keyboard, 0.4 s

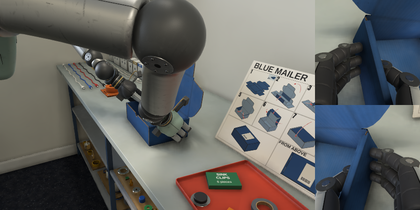R 69 423 790, 35 64 68, 69 32 -65, 8, tips 0 -15 144, 23 12 145, 0 11 144, -23 10 144. L -39 423 992, 76 64 -12, 12 -32 -94, 13, tips 0 14 143, 23 -16 146, 0 -16 145, -23 -17 144. Base. Camera 1265, 0 39 92, 100 0 0

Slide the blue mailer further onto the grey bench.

R> x7 L> f2 s3 i6 q9 j10 thumb 0 24 13 index 0 -12 5 middle 0 -8 2 ring 0 -9 2
